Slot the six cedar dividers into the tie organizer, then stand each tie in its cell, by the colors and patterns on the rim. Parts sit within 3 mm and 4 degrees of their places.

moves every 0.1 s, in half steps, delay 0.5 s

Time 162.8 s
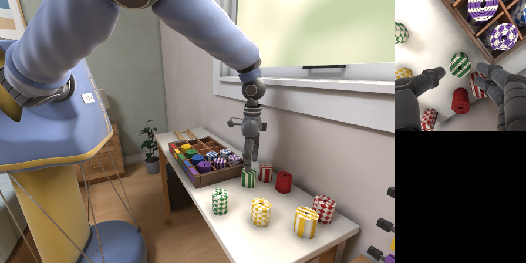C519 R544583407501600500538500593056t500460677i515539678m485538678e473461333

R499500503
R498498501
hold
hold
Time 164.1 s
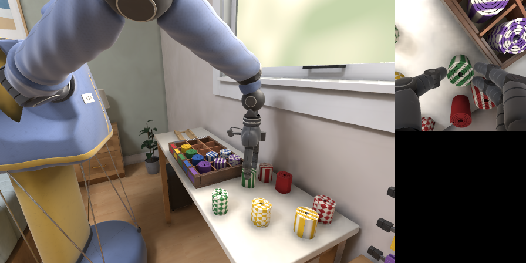C519 R544591407501600500538500593047t500464677i515534678m485534678e474465333

R496480502
R498460501t500512497i500490498m500491498
R499436503i500489498
R495418507e488464504
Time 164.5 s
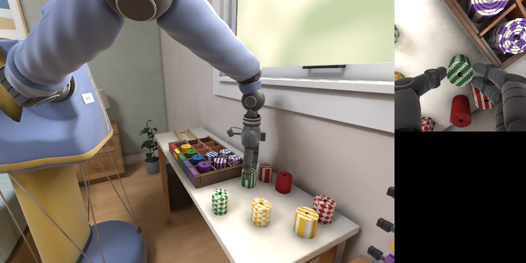C519 R544591407501600500538500593045t500465677i515533678m485533678e474465333

R480418526e489460510
R462434549e495466516
R446462566
R441484577
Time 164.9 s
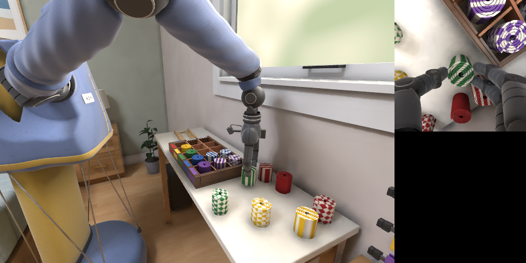C519 R544583407501600500538499593044t500467676i515533678m485533678e472461332

R436496582
R435498583e519494537
R435496583e520490544
R435496583e522494543
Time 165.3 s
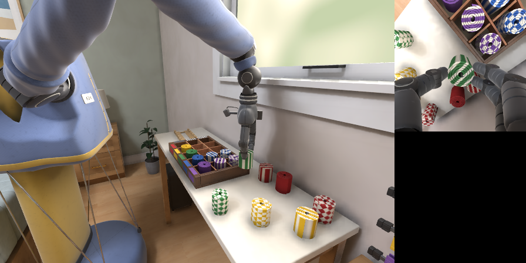C519 R537570416501600500538499593044t500466676i515533678m485533678e470453335

R436498582e522498543
R437500579
R440504576
R447512568
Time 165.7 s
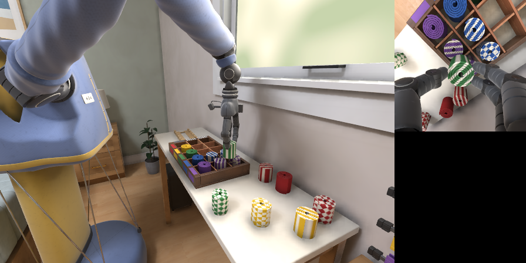C519 R525570432501600500538500593044t500466676i515533678m485533678e474451343

R463522546
R480526522e514516518
R493516508
R497502504500500500500
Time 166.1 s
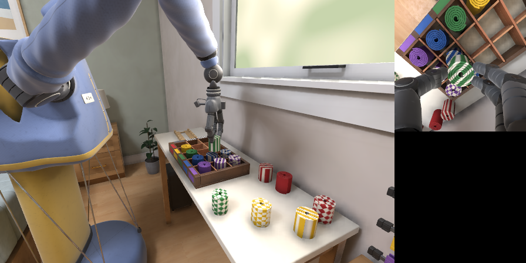C519 R509570452501600500538500593044t500466676i515533678m485533678e479450354

hold
R498496501
hold
hold
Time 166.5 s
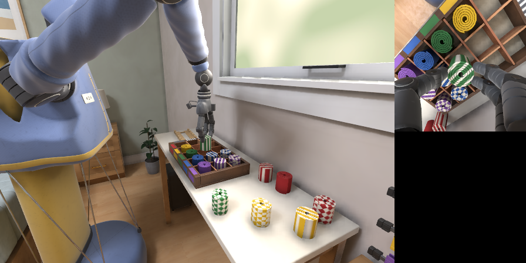C519 R504575458501600500538500593044t500466676i515533678m485533678e483452359

R498524501
R499550503
R499556503
R498546501e512530501
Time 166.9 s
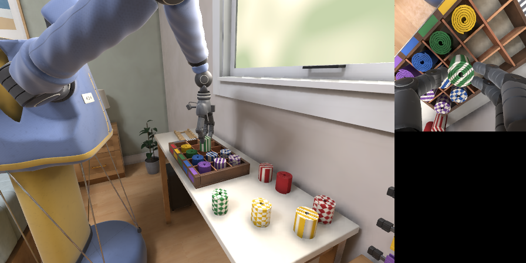C519 R504575458501600500538500593044t500466676i515533678m485533678e483452359

R496530502502500499500e506520499
R496516502
R496506502
hold
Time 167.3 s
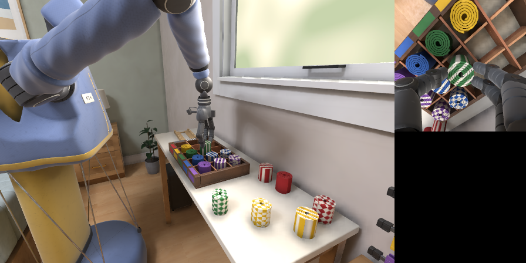C519 R505584458500600500538500593044t500466676i515533678m485533678e485458360

hold
Rt500509498i500492498m500493498
R498498501t500503500i500497500m500498500
Rt500499500i500501500m500501500
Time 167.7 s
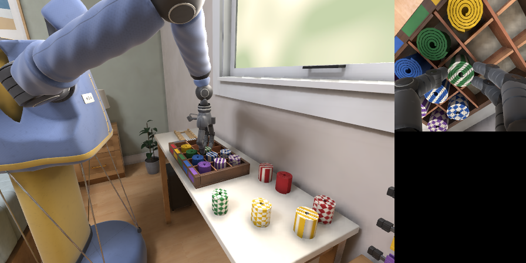C519 R504589458501600500538500593044t500466676i515533678m485533678e486461361

Rt500498500i500502500m500502500
Rt500497500i500504500m500504500
Rt500496500i500505500m500505500
Rt500496500
hold
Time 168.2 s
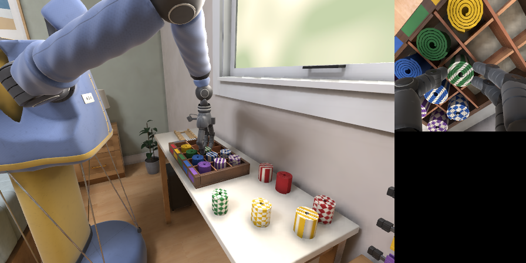C519 R505589458501600500538499593047t500464677i515534678m485534678e486461360

R498494501
R498480501
R499464498
R511454478
R526454453e473478456
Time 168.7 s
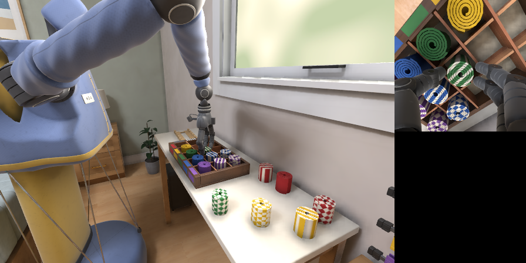C519 R505589458501600500538499593056t500460677i515538678m485538678e486461361

R539468431e471490443
R548486417e472504436
R552496413e473510438
R552498413e473510442
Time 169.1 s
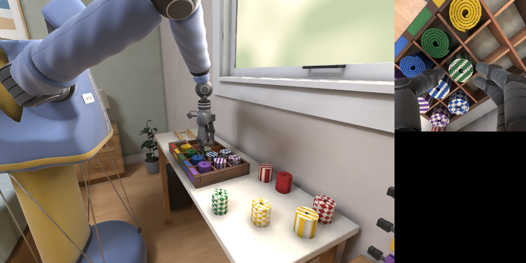C519 R506583456501600500538499593057t500460677i515539678m485539678e484457357

R549498412e473510447
R551496411e475512450
R551496411e475510455
R552498413
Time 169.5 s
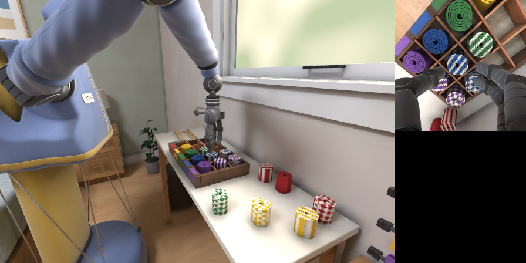C519 R518579436500600501538499593057t500460677i515539678m485539678e477456344

R550498414
R551496411e481512467
R551496411e484510472
R549496412e486510478
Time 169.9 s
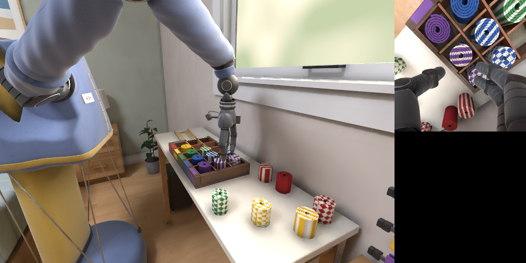C519 R529579416500600501538499593057t500460677i515539678m485539678e471458332

R549498412e491512482
R550498414e493510486
R552498413e495508491
R552496413e499510494
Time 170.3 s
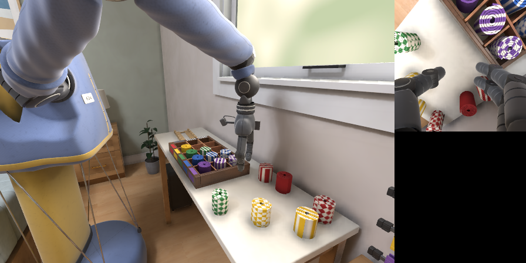C519 R541579396500600501538499593057t500460677i515539678m485539678e466460324

R549494412e503512496
R549496412e507512501
R548500417e510512506
R545502425
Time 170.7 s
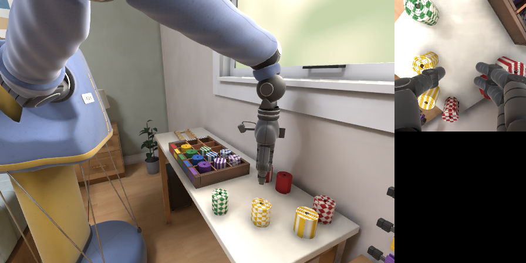C519 R551579378500600501538499593057t500460677i515539678m485539678e463461321

R532508448
R518512469
R505508488
hold
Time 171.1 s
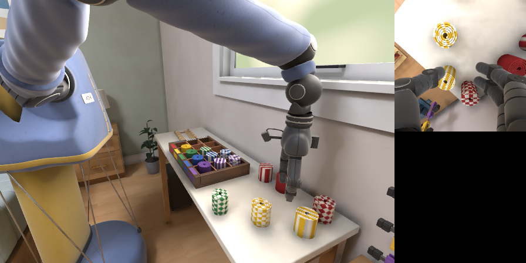C519 R564580356500600501538499593057t500460677i515539678m485539678e464463320

R496496502
hold
R498500501
R499514503
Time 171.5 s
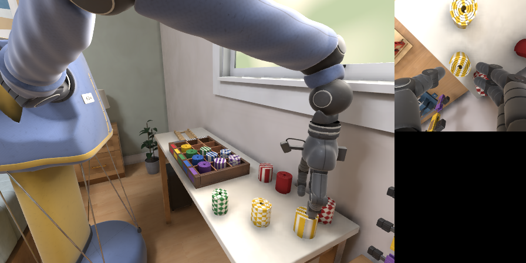C519 R568582349500600500538499593057t500460677i515539678m485539678e465465321

R499528503e514534502
R498532501e512542496
R496530502e510536497
R496518502e509524500
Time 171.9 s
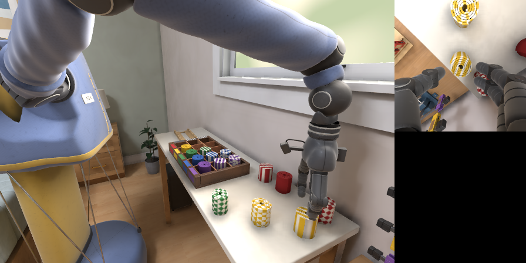C519 R568583349501600500538500593057t500460677i515539678m485539678e465466321

R496508502
hold
hold
hold
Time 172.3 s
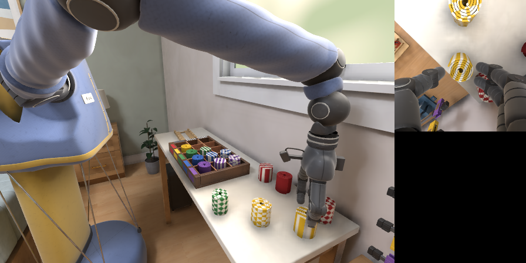C519 R568590349500600500538500593057t500460677i515539678m485539678e467472320

hold
hold
R499494503
hold
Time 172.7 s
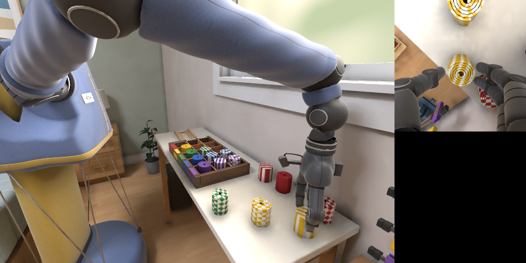C519 R568591349501600500538500593057t500460677i515539678m485539678e467473319

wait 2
Rt500505500i500495500m500495500
hold
Rt500505500i500495500
Rt500505500i500494500m500495500
Rt500501500i500494500m500495500
Ri500500499m500500501
Rt500506499i500497499m500498500
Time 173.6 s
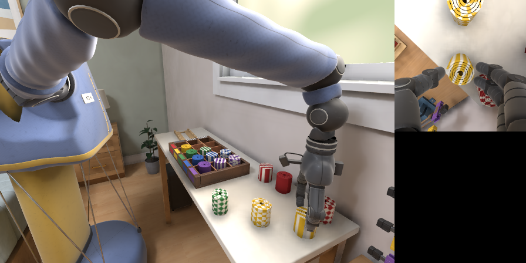C519 R568591350501600500538500593050t500463677i515536678m485535678e467473319

Rt500511497i500494498m500495498
Rt500514496i500490497m500491497
hold
R496486502i500489498m500491498
R496468502
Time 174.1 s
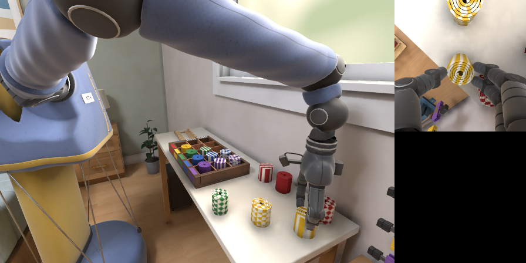C519 R568591350501600500538500593047t500464677i515533678m485533679e467473319

R496442502
R496416502
R488412520e494462510
R470428551e497466511
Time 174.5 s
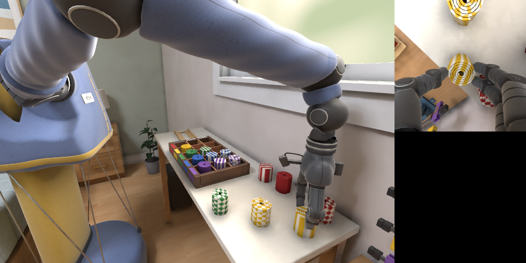C519 R568590350501600500538500593044t500466676i515533678m485532678e466472319

R457454578e496478506
R450478591e500490504
R444494594e505498506
R444498596e506500508
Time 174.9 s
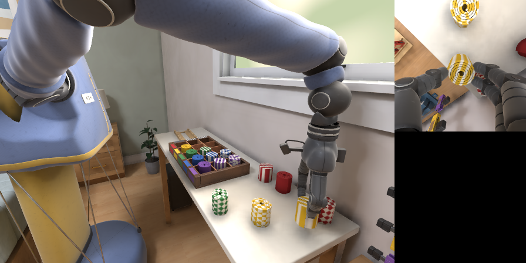C519 R568577350501600500538499592044t500466676i515533678m485532678e464465319

R445498598501500502500e512500514
R444498596e513498516
R444496596e514498518
R444496596e517500520
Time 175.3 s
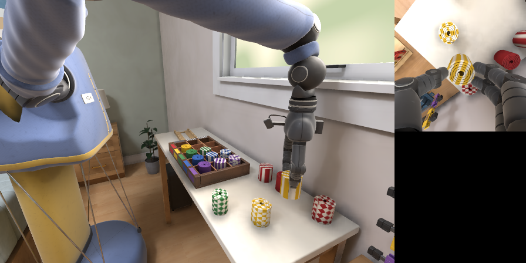C519 R558569367501600500538500593044t500466676i515533678m485532678e462461319

R444498596e519498524
R444498596e522498529
R444498596e521480541
R446496597e519464551
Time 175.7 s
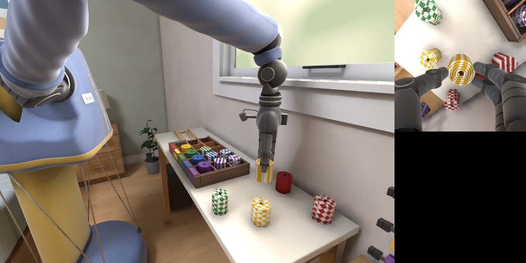C519 R546570388501600499538500592044t500466676i515533678m485532678e464459322

R444496596e521472550
R444498596
R445498595
R445498595e530498554
